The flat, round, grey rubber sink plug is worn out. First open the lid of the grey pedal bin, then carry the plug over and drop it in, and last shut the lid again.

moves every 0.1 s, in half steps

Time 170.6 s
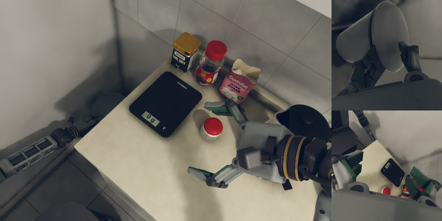C562 R528604289435565540524467591112e564636193 L432810389557554562536416540068e341738282

L499504498
L499506498
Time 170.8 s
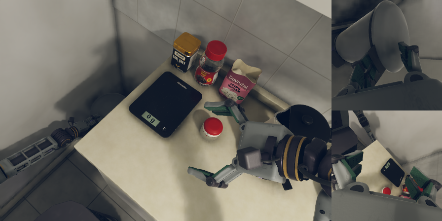C562 R528604289435565540524467591112e564636193 L433810389557554562536416540068e341738282

L497506495
L489500486
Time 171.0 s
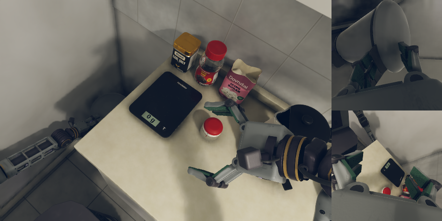C562 R528604289435565540524467591112e564636193 L432812388557554562536416540068e342738282

L479494473500502500510
L470478462
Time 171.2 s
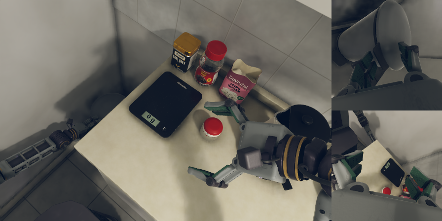C562 R528604289435565540524467591112e564636193 L430812386557554562537416540069e339737280

L465458456502500499527
L465440460
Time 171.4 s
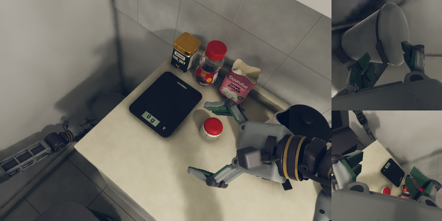C562 R528604289435565540524467591112e564636193 L426807381557554562536416540087e334736274

L473430470500500500518e458478464
L482438481e467480480
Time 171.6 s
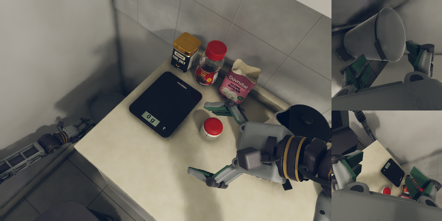C562 R528604288435565540524467591112e564636193 L423800377557554562536416540103e329734270

L487454487e477486485
L493476492e490492494
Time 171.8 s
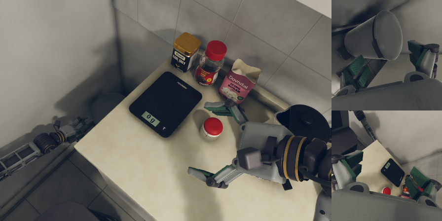C562 R528604289435565540524467591112e564636193 L421795376557554562536416540105e326732268

L498490497e498498501
Le501500502
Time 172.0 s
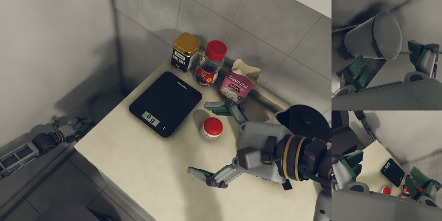C562 R528604289435565540524467591112e564636193 L421794376557554562536416540105e326731267

hold
hold
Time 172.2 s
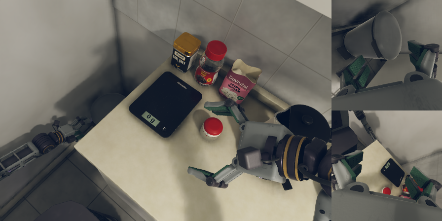C562 R528604289435565540524467591112e564636193 L421794376557554562536416540105e326731267

hold
hold
